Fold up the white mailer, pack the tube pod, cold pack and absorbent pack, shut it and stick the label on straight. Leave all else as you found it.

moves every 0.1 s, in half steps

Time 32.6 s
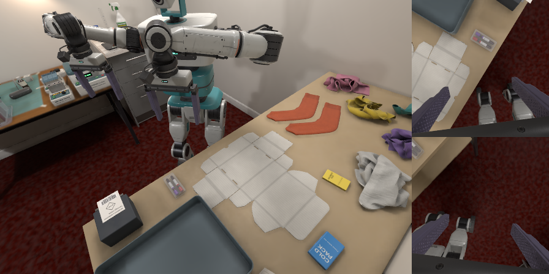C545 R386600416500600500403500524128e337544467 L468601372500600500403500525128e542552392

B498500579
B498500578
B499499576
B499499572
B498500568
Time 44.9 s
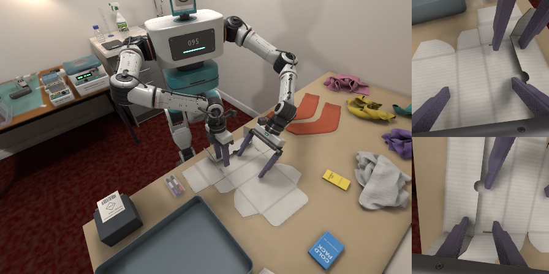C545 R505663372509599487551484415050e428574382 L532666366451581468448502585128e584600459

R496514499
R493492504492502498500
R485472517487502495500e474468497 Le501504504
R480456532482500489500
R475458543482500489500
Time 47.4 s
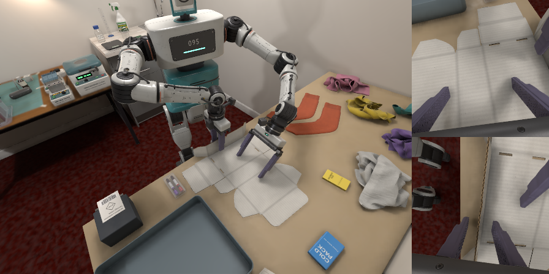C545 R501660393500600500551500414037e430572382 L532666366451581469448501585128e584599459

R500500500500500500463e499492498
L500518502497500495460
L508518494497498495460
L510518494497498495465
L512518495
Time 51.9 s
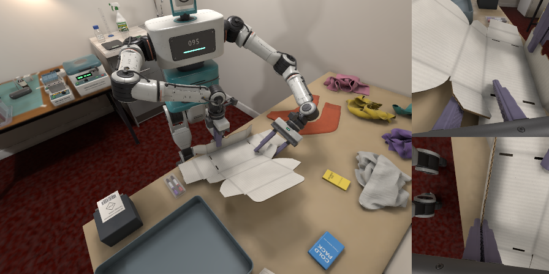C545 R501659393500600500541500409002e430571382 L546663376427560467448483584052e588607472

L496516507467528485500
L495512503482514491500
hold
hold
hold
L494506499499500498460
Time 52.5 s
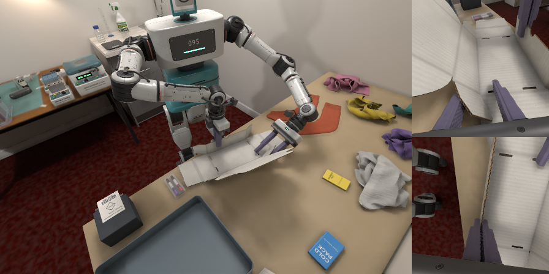C545 R501659393500600500541500409002e430571382 L546665377427559467458499591051e588609473

L494504499500500498460
L494504499500502498460
hold
L492504500500500500465
L499502496498498500500
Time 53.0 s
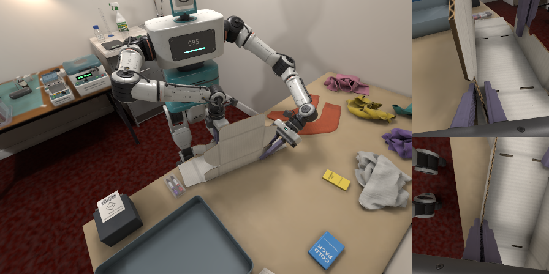C545 R501659393500600499540500408002e430570382 L545665377427560468459499591018e588609472

Le504494501
hold
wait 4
L499500496500498500510
L499500496500498500505
hold
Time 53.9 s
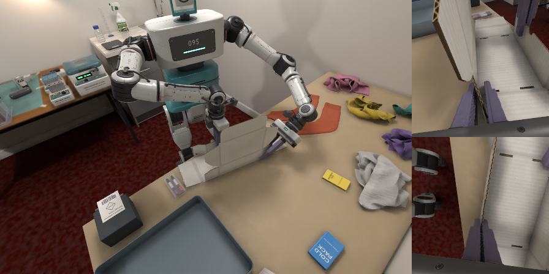C545 R501659393500600499540500408002e430570382 L545665377427560467459500591018e588608472

hold
hold
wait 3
L498500500
L498498500
L495496495
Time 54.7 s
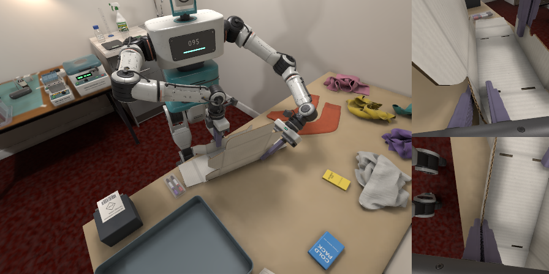C545 R501659393500600499540500408002e430570382 L545665377427560467458500591024e589608473

L488498489
L485502488
L486504490
hold
L494504500
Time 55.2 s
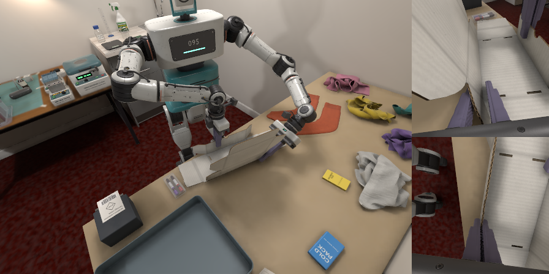C545 R501659393499600500541500409002e430571382 L544665375427560466458500591023e588608471

hold
hold
L498502501500500500477
hold
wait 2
L498504501
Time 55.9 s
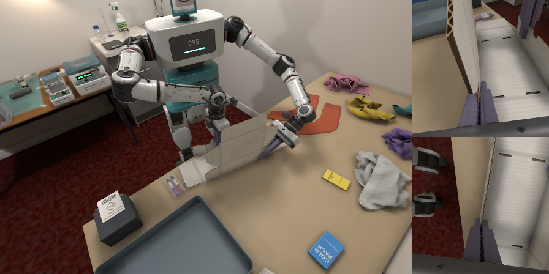C545 R501659393500600500541500409002e430570382 L543665375427560467459501591003e588608471

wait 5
R502504500500498498530
hold
hold
hold
hold
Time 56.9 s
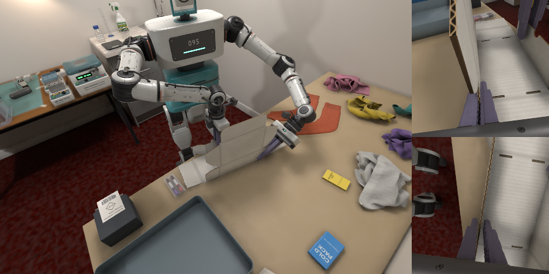C545 R501660393500600500541500409023e430571382 L543665375427560467459500591003e587608471

R500500500
R500498500500500500500
hold
R485504494
R457510483
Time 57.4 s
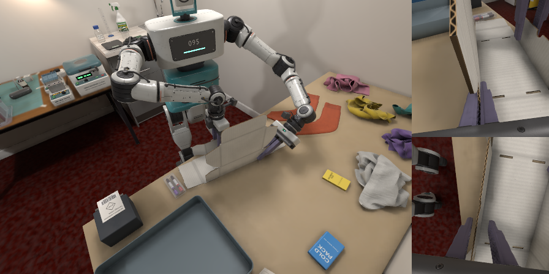C545 R500660393500600500542500409032e429571382 L543665375427560467458500591003e587608471

R436514477
R430514476500502500500
R431518480496502501500
R431524487489500501500e448494501
R443518479484518498500
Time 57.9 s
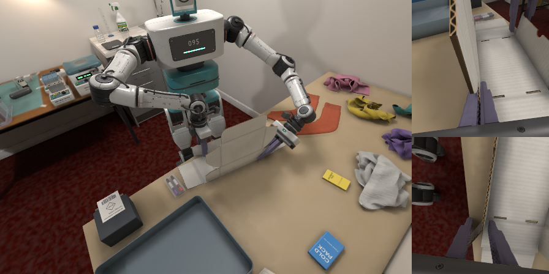C545 R482665387500600496541496409032e412571381 L543665375427560467458500591003e587608471

R464506462482552489500
R479498453487572478500
R488496458494576467500
R496498466505576464500
R503504470520576468500e449520516
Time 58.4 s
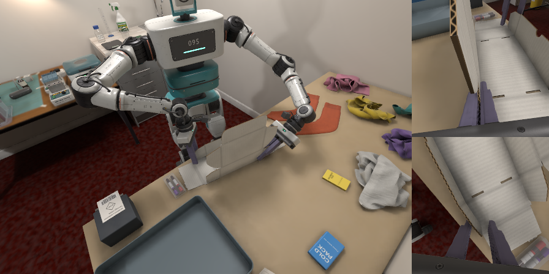C545 R476665378513598484485486402032e395575384 L543665375428560466458500591003e587608471

R513504472531576475500e477516509
R524498479537576483500e502514500
R533496492541574492500e522512493
R543494503543574501500e542510488
R545498511535558507500
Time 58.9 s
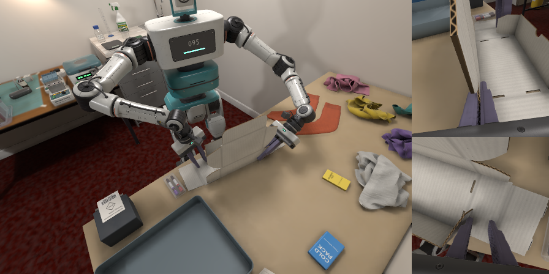C545 R482665373523597503423520440032e397578383 L543665375428560466457500590003e588608472

R542500515521530507500
R535502517508510508500
R530502520499502510500
R527502525492498515500 L498500500
R522504528489498518500
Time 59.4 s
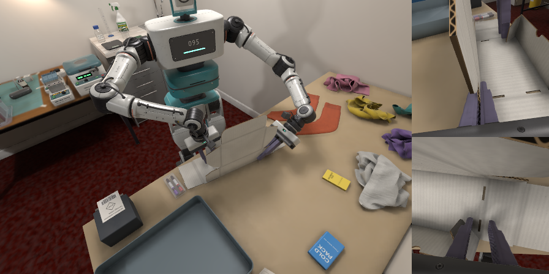C545 R492665377515598511410518461032e412579381 L543665375427560467458500591003e587608471

R513506528489500518500
R507504529492500515500
R504502526495500511500
R501502519496500507500
R493500494501500494500
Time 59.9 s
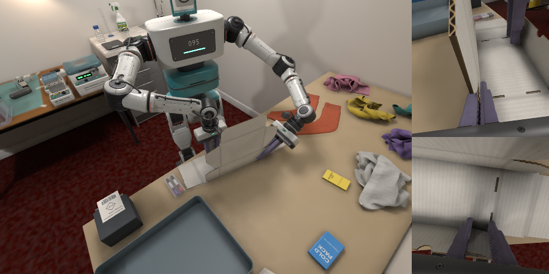C545 R495666385501600502408501460032e422577381 L543665375427560467459500591003e587608471

R480496458514500477500
R462492437519500468500e395512506
R446492435512500470500e396506513
R440492437506500477500
R444490436503500478500
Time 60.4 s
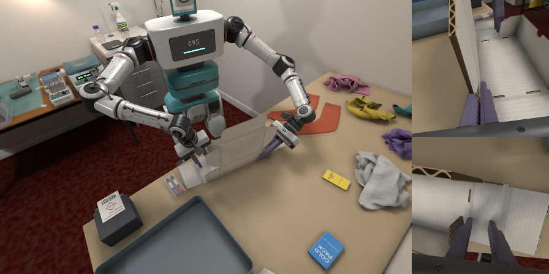C545 R485665372522597513411525461032e398580383 L543665375427560467458500591003e587608471

R456492429506500477500
R471494420509500473500
R490496417510500476500
R509498414506500483500
R536500439502500490500
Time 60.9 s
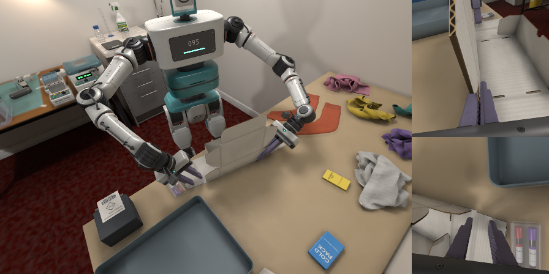C545 R478663348544587520420549465032e396586385 L543665375427560467458500591003e587608471

R565500481e561504487
R558502515496500501500e528496495
R526500537492502500500e479488501
R507502553488502499500e448488510
R506504557485502500500e450488512
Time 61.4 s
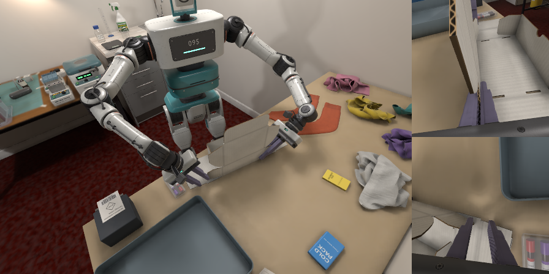C545 R484662350545588515419547463031e397585384 L546665376428560466457500591003e588608472

R513504555485502500500e463486509
R522504551485504500500
R528504544485504500500
R533502539485504500500
R537500532485504502500 L498500500500502500500
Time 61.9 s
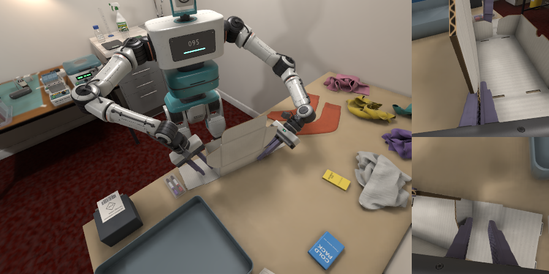C545 R490663363544590501418541460032e392581385 L543665375427560466458500591003e588609471

R538498522485502502500 L500500500
R536500511485502500500
R538500504485504500500
R538500497487502503500
R533500492491502504500
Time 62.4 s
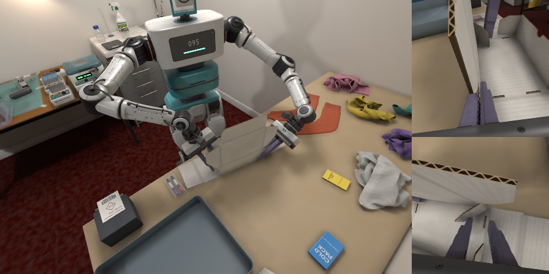C545 R499663366542590488416534457032e400581383 L543665375427560467459500591003e587608471

R526502486
R520500485498500501500
R513500489500500502500
hold
hold
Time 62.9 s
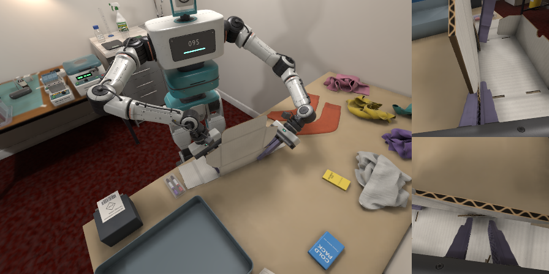C545 R505663363540590485415530457032e406581382 L543665375427560467458500591003e587608471

hold
hold
R455500505511494497513e452494509
R411498508525490492500e413494519
R398486497532490489500
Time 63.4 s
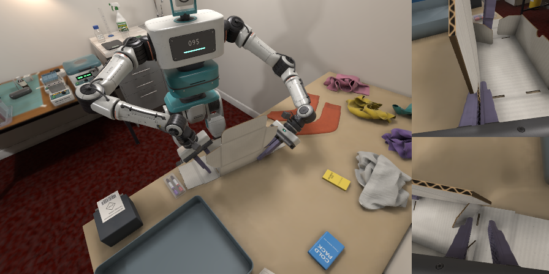C545 R495663363543590494417536457032e396580384 L543665375427560467458500591003e587608471

R406470489535490490500
R410458488535492490500
R410454490532492489500
R406468480521494491500
R406488470509498496500
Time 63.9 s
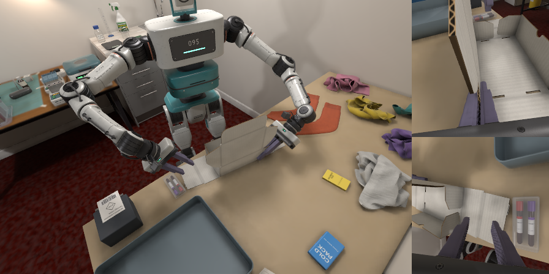C545 R466653358551583523425556465045e379581391 L543665375427560467458500591003e587608471

R414500466 L502494500496500507500
R427506469e481494512 L502486500492500515500
R459506481 L504480501488500522500
R493504494 L506476501487500526500
R523504508 L506482501491500520500
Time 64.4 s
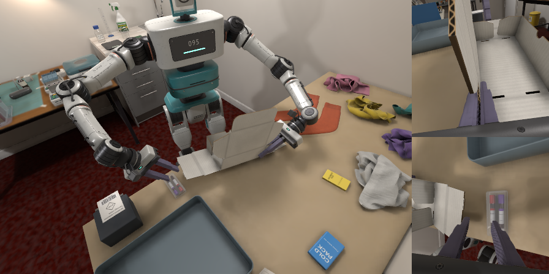C545 R455654353551583523425556465045e374581394 L544660376418544463458500591003e586612473

R535502515
R526496513500500500500 L498502500499500498500
R511494505 L496508499502500492500
R509494504 L495512497505500487500
R517496506 L495516497507500481500
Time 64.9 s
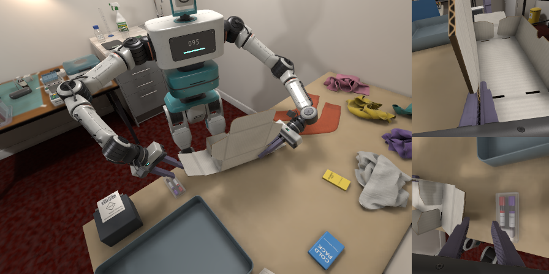C545 R460653355551583523425556465045e375581393 L544662375422551464458500591003e586611472

R526498511 L494518499507500481500
R537496516 L496518499506500483500
R556478524 L498510500505502489500
R571462530e525484484
R574462533e530480481
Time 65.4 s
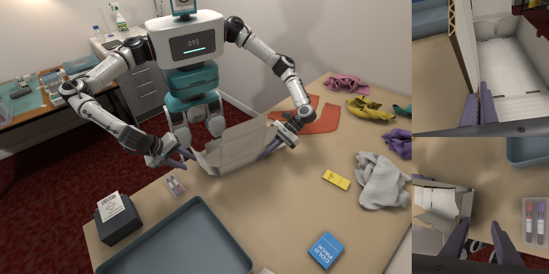C545 R472648361551583523425556465045e379579390 L543665375427560467459500591003e587609471

R572474533 L498502500e502496500
R570486532
R569496530
R557510527499500506500
R545520520494500517500
